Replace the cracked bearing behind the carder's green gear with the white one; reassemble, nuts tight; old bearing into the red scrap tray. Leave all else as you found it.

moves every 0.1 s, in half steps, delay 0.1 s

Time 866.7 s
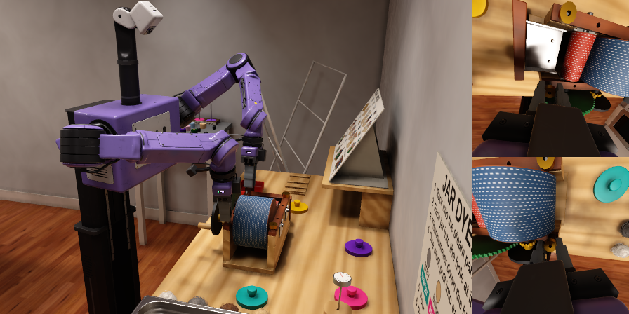C518 R492638520504598519492520402024e417570470 L510637574493598480474479406022e504551662

hold
hold
hold
hold
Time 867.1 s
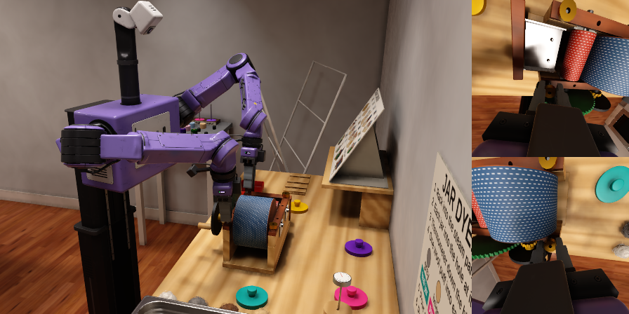C518 R492638520505598520492520402024e417570470 L510638574493598480474479406022e504551662

hold
R500504502 L500502500
R498508501502500500500 L500506502500502500500
R498510501 L500510502
R500510500 L500510500
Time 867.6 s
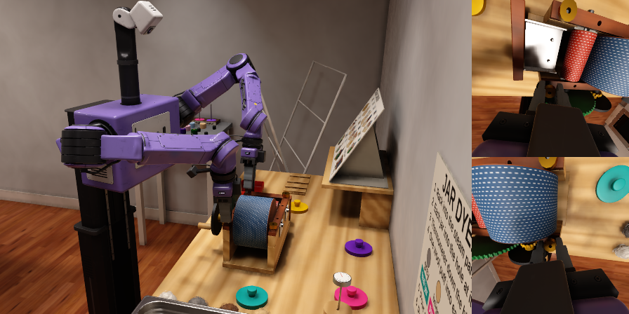C518 R492639520504598520491520402024e417570470 L510638574493598480474479406022e504551661

R500508502 L499508498
R501504504 L499504496
R501502506 L499502496
R502502507498500501500 L499502494502500499500
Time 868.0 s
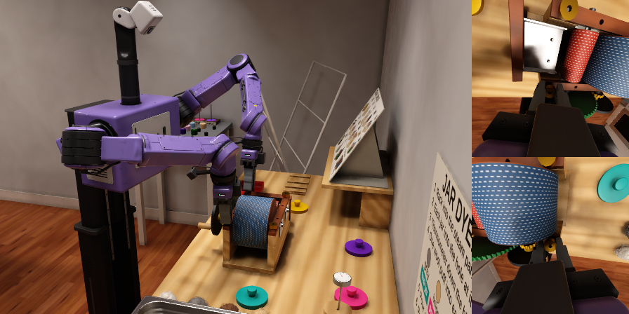C518 R492640521505598520491521403024e417571470 L509640574493598481473479406022e504551660

R501502504487500503500 L499502496514500495500
R500502502476500506500 L500502498525500492500e495478445
R500504502469500507500 L500504500529500491500
R500504500471500507500 L502504500527500492500
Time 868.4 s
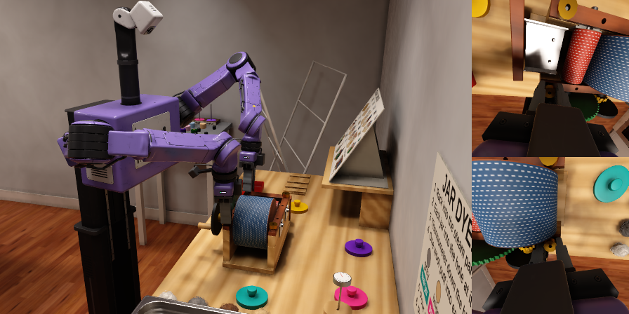C518 R492640521502599511491511401024e420568472 L509640573496599490473489404022e504549655

R500502500480500505500 L501502502518500494500
hold
hold
hold
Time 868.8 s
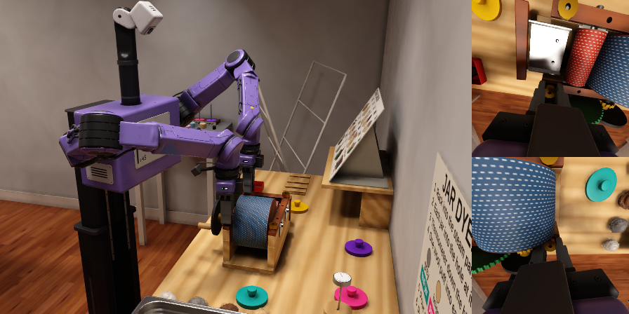C518 R492641521499600500491500400024e425564476 L509640573499600500473500404022e503546648

R500498500500500500510 L502500500500500500510
R500498500500500500508
hold
hold
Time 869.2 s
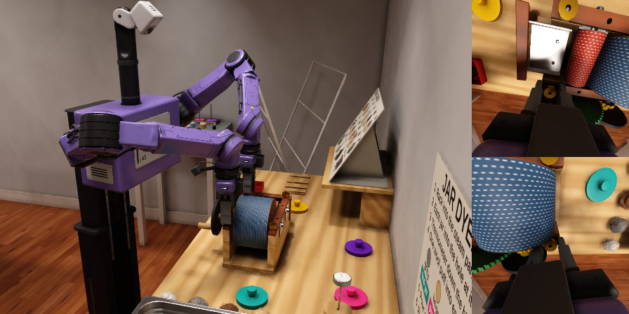C518 R492641521499600501491501400032e425564476 L510640574499600500473500404032e503546647

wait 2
R496472501 L502472500500500498500
R489448493499502498500e476482496 L509448504500506498500
R481454458499514498500e455490481 L529454532499540498500
R480486423500526498500e448508471 L544486562500574500500e519542583
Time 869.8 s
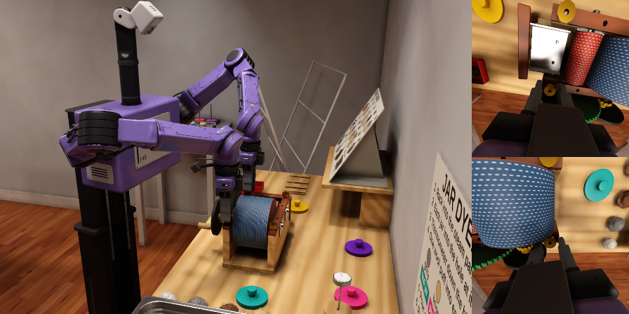C518 R492637520500600500491500400032e423562476 L510637574500600500472500404032e501545648

R507530421500528500500e478522480 L528530571500580500500e526556580
R540556448500522502500e519528498 L498556557502562500500e519548556
R545550486500512502500 L477550525502536500500
R523528514 L477528494
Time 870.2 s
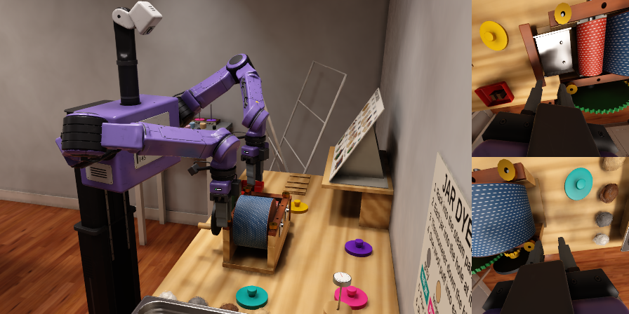C518 R492638509500600500476500403032e419565473 L514638584500600500436500423032e505552661

R472506530 L507508463
R431500530 L539498444
R432498516 L545498458
R464498504 L528498486
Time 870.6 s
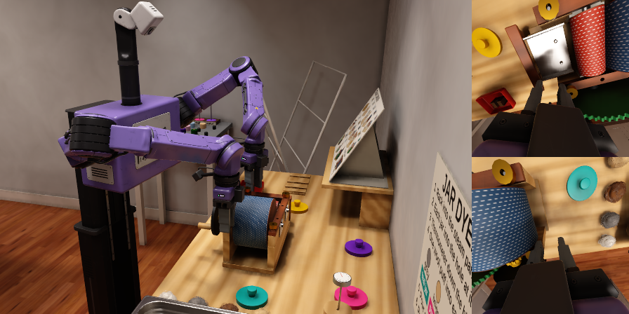C518 R491642512500600500474500403032e419565473 L515642580500600501430501428031e506553656

R522498485e510510500 L487498526e496502532
R565500479e542514512 L457500551e488498557
R566500490 L451502541
R534500504 L472500514
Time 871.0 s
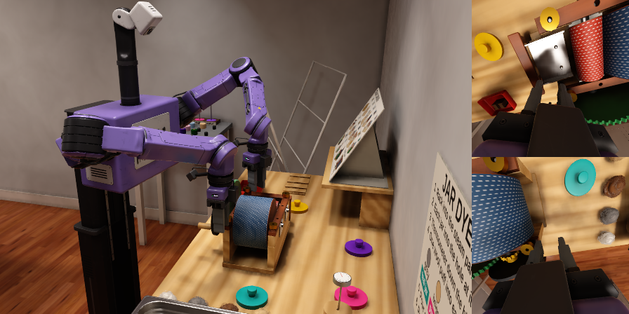C518 R493642510500600500474500403032e421566474 L514642583500600500431500428032e506554660

R475500517 L513500474
R431500520 L544498447
R430500516 L545500458
R462500503 L526498488
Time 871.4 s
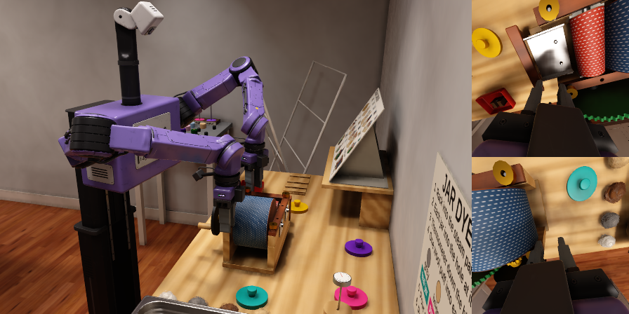C518 R491642511500600500474500403032e419565473 L515642580500600501430501428031e506554656

R524498485e512510501 L487498528e497502530
R567500479e544512515 L457500551e489496555
R566500490 L453502542
R534500504 L472502514
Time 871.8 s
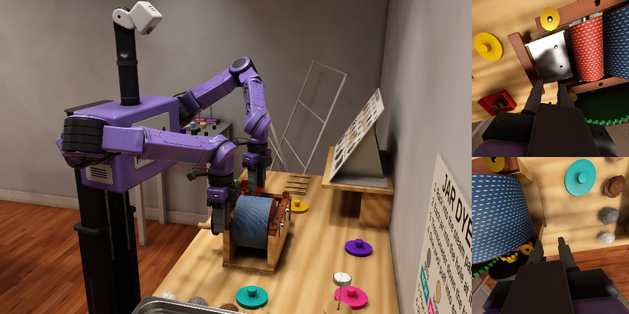C518 R491642510500600500474500403032e419565473 L515642581500600500431500428032e506554658

R473500518 L511500474500500500500
R431500520 L542498446
R428500515e452500478 L546498456
R462500503e471506485 L528498486
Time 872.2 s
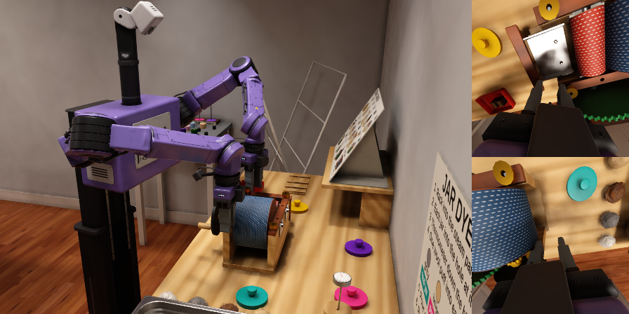C518 R491642511500600500474500403032e419565473 L515642580500600501430501428031e506553656

R522498487e512508503 L487498528e497502530
R567500479e543506517 L456500553e487496554
R566500490 L453500542
R533500506 L472500514
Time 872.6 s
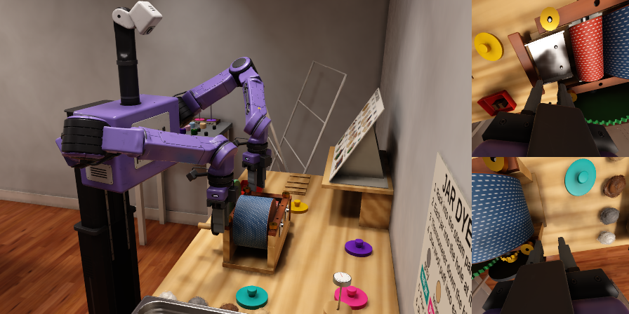C518 R491642510500600500474500403032e419566473 L515642581500600500431500428032e506554658

R475500517 L511500472
R431500520 L542500446
R428500517 L547500458
R462500505e471504485 L526498488e509512490
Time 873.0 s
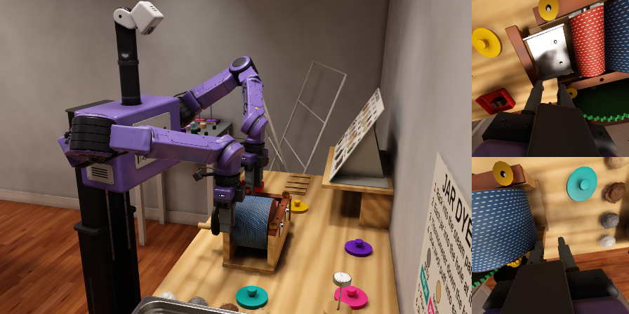C518 R491642511500600500474500403031e419565473 L515642580500600501431501428031e506553656

R522498487e510510500 L487498528e497504530
R567500479e542512514 L457500551e487496554
R566500490 L453502542
R533500506 L472502514
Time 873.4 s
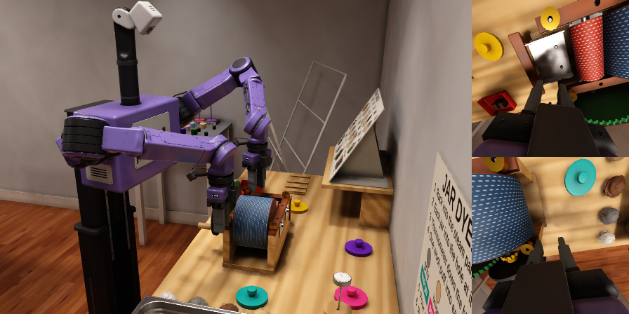C518 R491642510500600500474500403032e419565473 L515642581500600500431500428032e506554658

R473500516 L511500472
R431500520 L542498446
R428500515 L545498458
R455500505 L531498483
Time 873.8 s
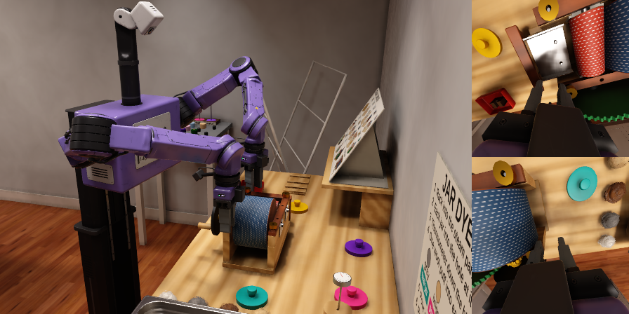C518 R491642511500600500474500403031e419565473 L515642580500600501431501428031e506553656

R482498498
L507500504
hold
hold
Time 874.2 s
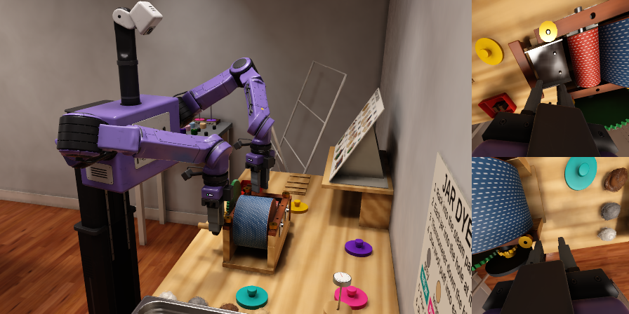C518 R485642512500600500474500403032e415564472 L519642578500600500431500428032e507554654

hold
R537500491e527510507 L471500528e494500532
R572500483e550512516 L446500551e487496552
R570500491 L446500544
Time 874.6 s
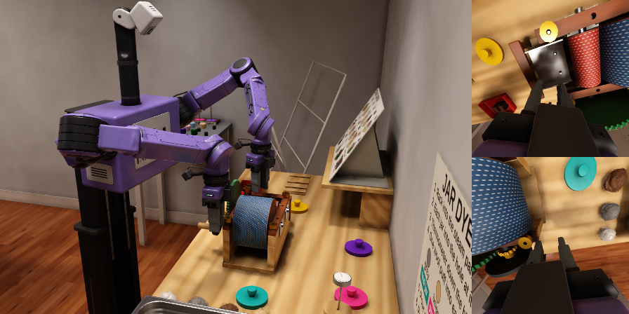C518 R489642511500600500474500403032e419565473 L517642580500600500431500428032e506554658

R535500507 L472500514
R475500519 L513500472
R431500520 L544498447
R428500517e453496480 L545500458
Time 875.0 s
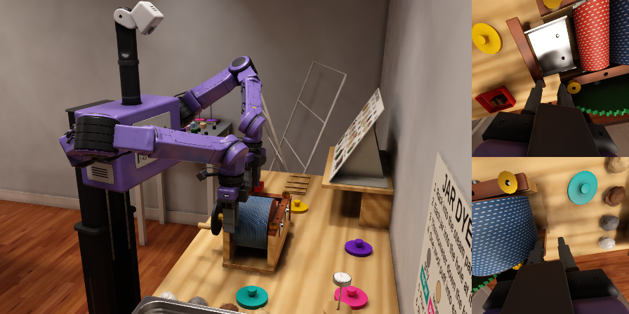C518 R495642511500600499474499403031e422565474 L513642583500600500431500428032e506553659

R462500505e471504485 L526498488
R522498485e510508500 L487498528e497504530
R567500477e543508517 L457500551e487498554
R566500490e547506520 L453502542
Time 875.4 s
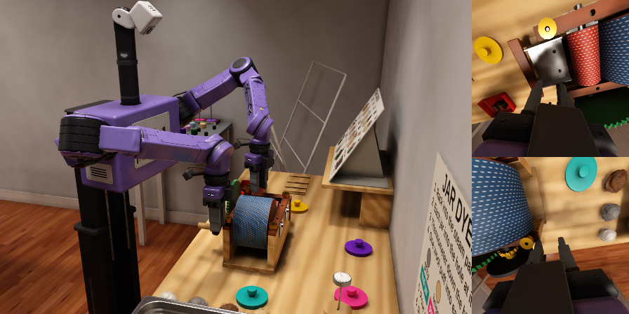C518 R489642511500600500474500403032e419565473 L516642580500600500431500428032e506554658

R533500506 L472502514
R473500518 L511500474
R431500520 L542498446
R428500515 L546498456
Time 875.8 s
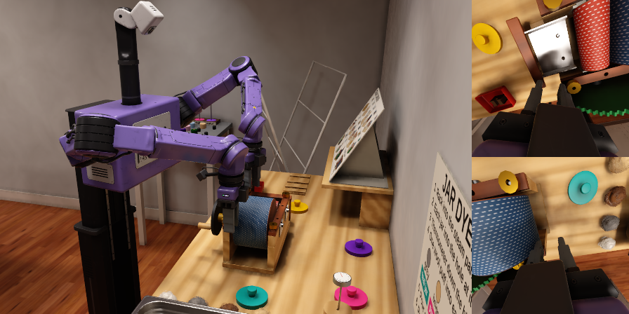C518 R495642511500600500474500403031e422565474 L513642583500600500431500428032e506553659

R462500503 L526498486e507510489
R522498487e510510500 L487498528e497504530
R567500479e542512514 L456500553e487496554
R566500490e547506520 L453500542
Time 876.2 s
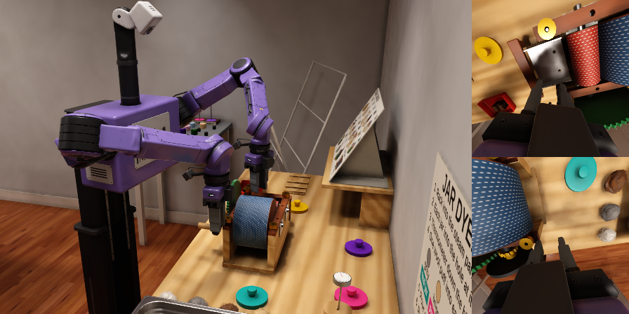C518 R487642511501600500474500403032e417565472 L517642579500600500431500428032e507554655

R533500506e528502513 L472502514
R473500518e487496495 L511500472
R431500520e455494481 L542498446
R428500517 L545500458
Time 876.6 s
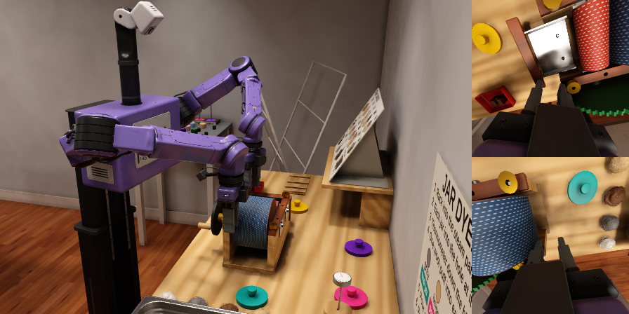C518 R495642511500600499474499403031e422565474 L513642583500600500431500428032e506553659

R462500505 L526498488
R522498485 L487498526
R567500477 L457500551
R567500488 L453502542e488494542
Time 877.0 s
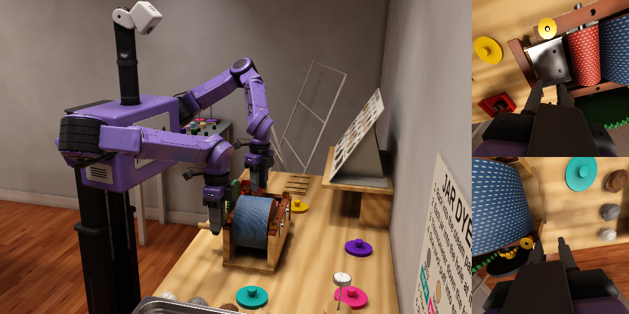C518 R487642512500600500474500403032e417565472 L517642579500600500431500428032e507554655

R533500506 L472502514
R475500519e487502493 L511500474
R431500522e456500479 L544498447
R430500516 L546498456
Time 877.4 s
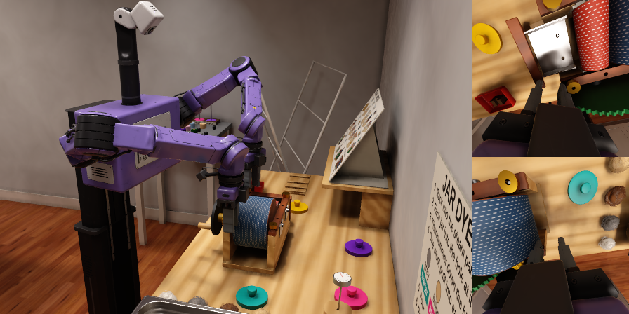C518 R495642511500600499474499403031e422565475 L513642583500600500431500428032e506553659

R460500505 L529498484
R511498490 L495498521
R545500486 L472500540
R545500493 L466500529
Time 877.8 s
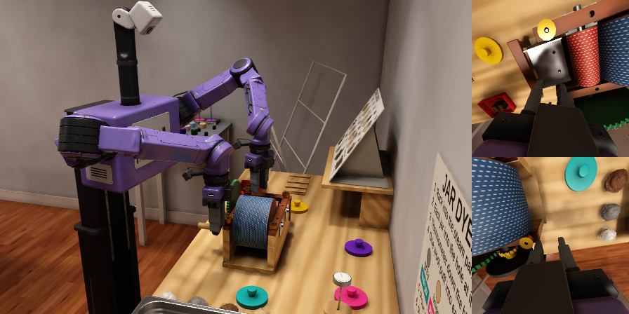C518 R487642512501600500474500403032e416565472 L518642578500600500431500428032e507555655

R521500505 L478502507
R482498514 L505500479
R455500516 L528500464e512510466
R454500511 L534500471e513514474
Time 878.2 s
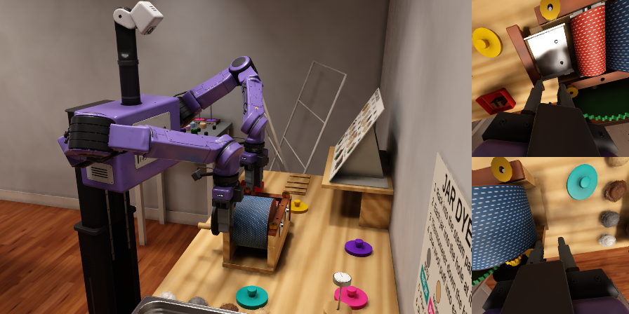C518 R492642511500600500474500403031e420564474 L514642581500600500431500428032e506553657

R475500500 L521500491
R513498489e504508499 L493498521
R543498484e527508509 L470498538
R543500494e532506512 L466500529
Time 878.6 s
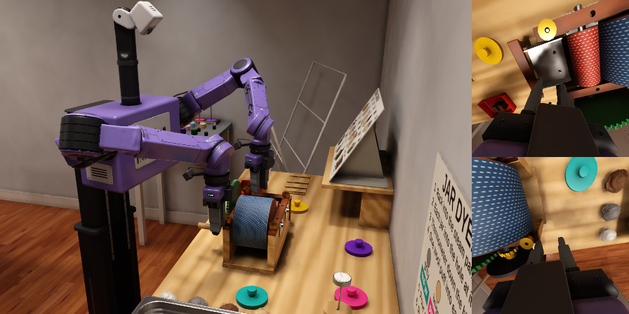C518 R487642512500600500474500403032e416564472 L518642578500600500431500428032e507555655

R523500506e520502509 L478502507
R495500511 L499500487
R477500511 L514500477
R475500510 L515500481
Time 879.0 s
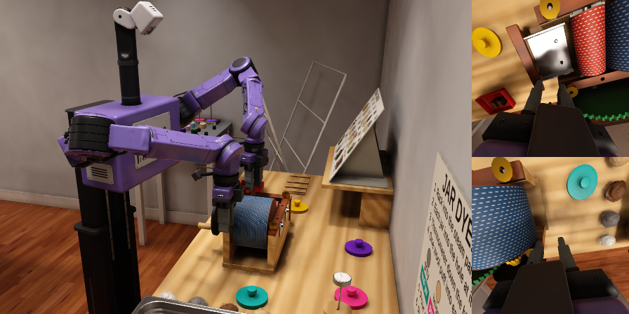C518 R492642511500600500474500403031e419565473 L514642581500600500431501428031e506554657

hold
L501498494
hold
hold
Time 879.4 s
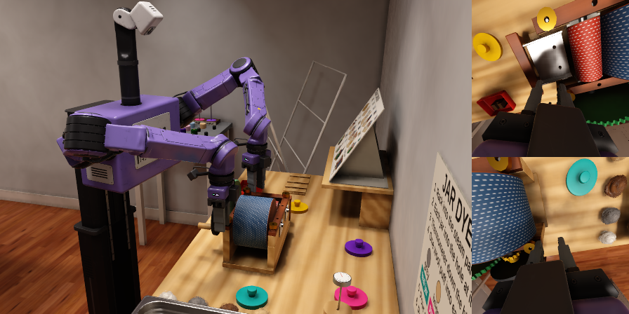C518 R489642512500600499474500403031e418564473 L516642579500600501430501428032e507554656

hold
R495500505 L499498498
R492500500 L504498499
R489500495 L507498504
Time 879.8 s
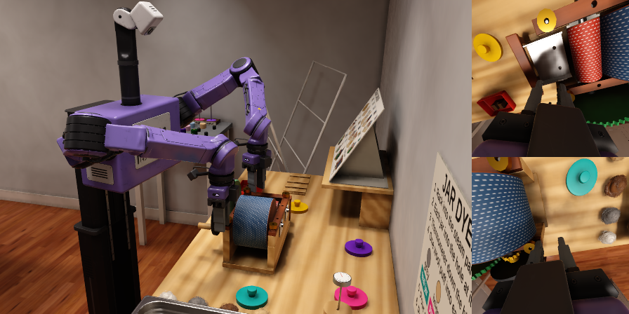C518 R489642512500600499474500404031e418564473 L516642579500600501430501428032e507554655

R506500491 L496498516
R528500488 L479500526
R532500497 L475502519
R515500508 L485500502
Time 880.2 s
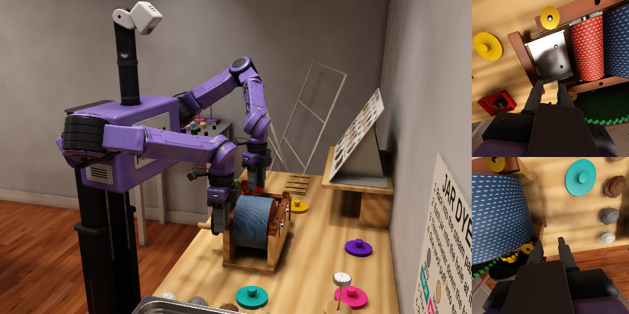C518 R490642511500600500474500403032e418565473 L515642581500600500431500428032e506554658

R482500516e491500496 L510500478e509506480
R455500516e470500487 L529500464
R454500511e469502484 L534500471
R473500502 L521500491
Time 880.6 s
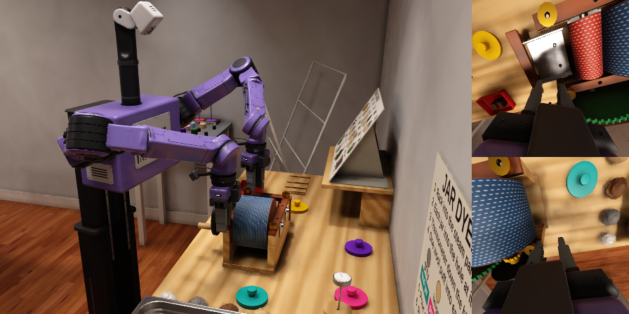C518 R489642512500600500474500403031e418564473 L516642579500600501430501428032e507554656

R513498489 L493498521
R545500484 L470500538
R545500495 L466500529
R523500506 L477500509
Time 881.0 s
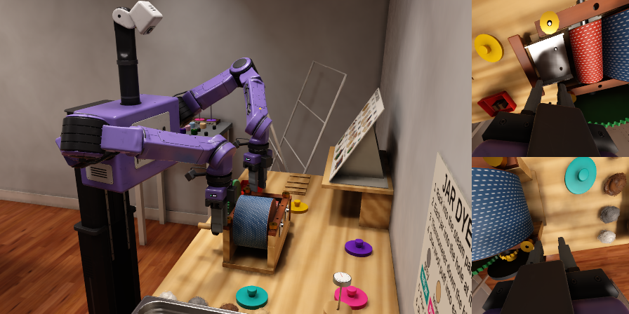C518 R489642511500600500474500403032e418565473 L516642580500600500431500428032e507554657

R493498511 L499500487
R477500511 L512500476
R474500512 L515500481
Re489504493
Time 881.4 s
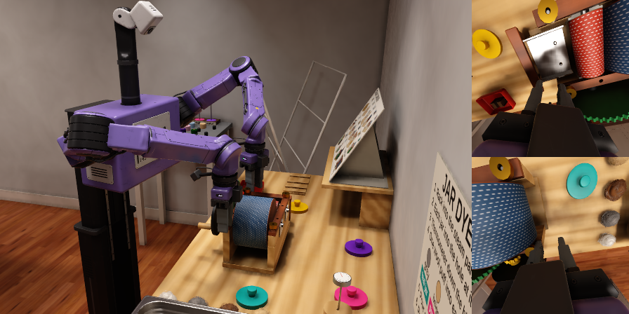C518 R491642512500600500474500403031e420564474 L515642580500600501430501428031e506553657

hold
hold
hold
hold
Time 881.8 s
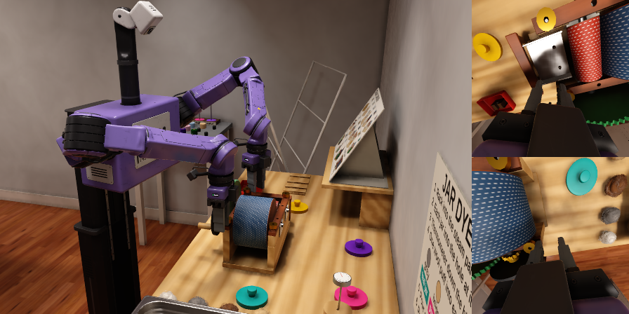C518 R489642512500600500474500403031e418564473 L516642579500600501430501428032e507553655

L500500498
R494498501 L506500499
R491498496 L512500503
R509498490 L499498514e499506520
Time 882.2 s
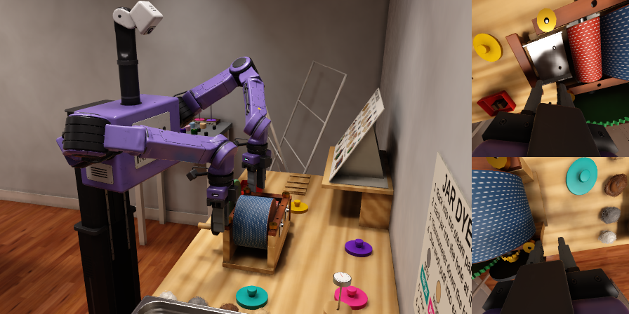C518 R489642512500600500474500403032e418564473 L517642579500600500430500428032e507553655

R528500488 L479500526e495504530
R530500497 L475500519
R515500508 L485500502
R482500516 L510498478
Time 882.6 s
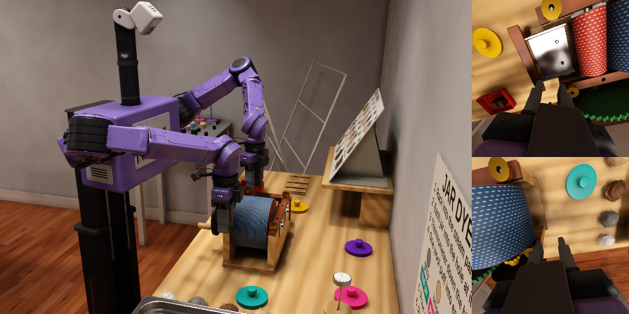C518 R492642511500600500474500403031e420565474 L514642582500600500431500428032e506554659

R455500516 L529500464
R454500509 L534500471
R473500500 L520500493
R513500489 L493498521
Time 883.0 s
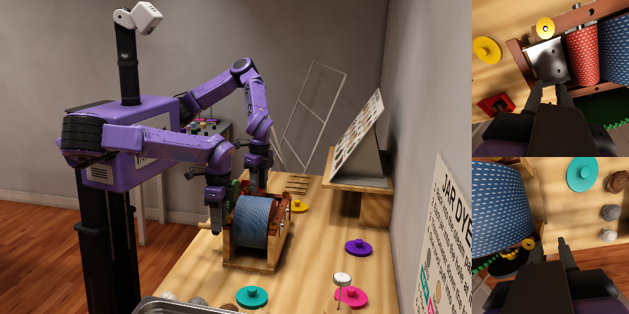C518 R486642512500600500474500403032e417564473 L518642577500600501431500428032e507554654

R545500486e529508509 L470498538e492496539
R545500495e533508510 L466500529
R524500504 L477502509
R495500511 L499500487
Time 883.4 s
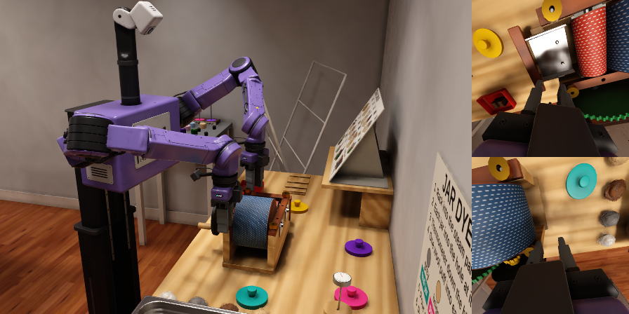C518 R492642511500600500474500403032e420565473 L514642582500600500431500428032e506554659

R477500511 L514500477
R474500512 L517500482
hold
hold
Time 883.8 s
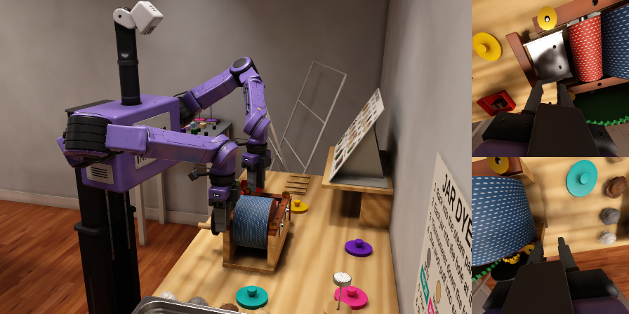C518 R490642512500600500474500404031e419564473 L516642579500600501430500428032e507554656

hold
hold
R497500505 L504498499
R501500504 L507498504
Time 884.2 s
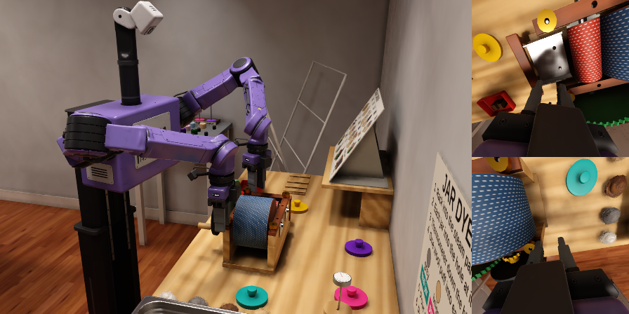C518 R489642512500600500474500404031e418564473 L516642579500600500430500428032e507554656

L496498516
L479500528
L474500520
L485500502e499502504
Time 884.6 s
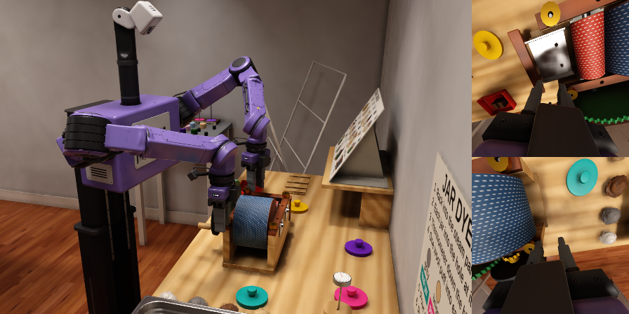C518 R489642512500600500474500403031e419564473 L515642582500600500431500428032e506554658

L510500478
L531502464
L536502472
L523500489
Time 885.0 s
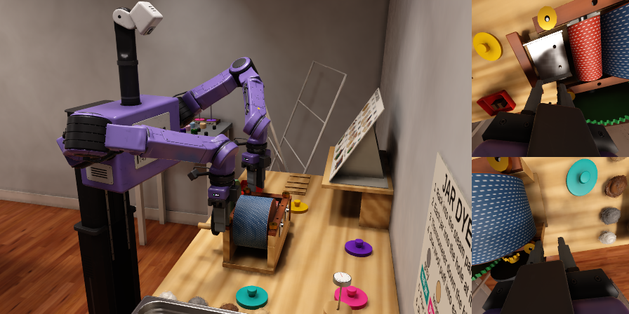C518 R489642512500600500474500403031e419564473 L517642578500600501431500428032e507554654

L495500519
L470498540e492496539
L466500531
L477500509
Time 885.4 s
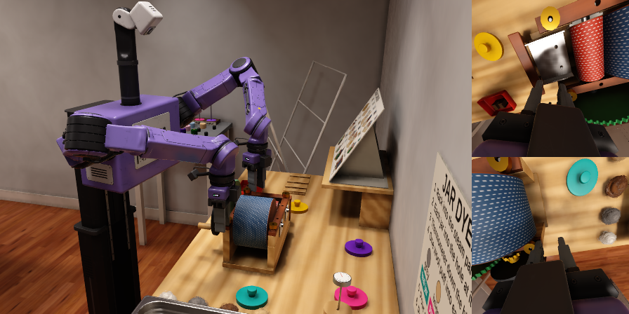C518 R490642512500600500474500403031e419564473 L515642581500600500431500428032e507554657

L501500488
L515500479
L517500482
hold
